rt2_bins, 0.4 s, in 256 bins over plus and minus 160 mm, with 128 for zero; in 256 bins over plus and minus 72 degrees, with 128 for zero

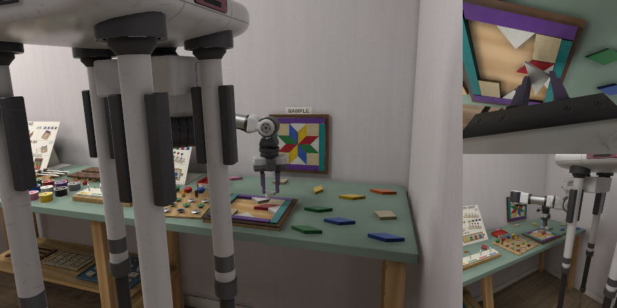R 574 -141 83, 0 -1 -100, 39 -92 1, 37. Base. Camera -609 -487 479, 90 37 -21, 37 -93 -4

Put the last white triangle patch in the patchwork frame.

0 118 197 125 128 128 96 180 128 128 128
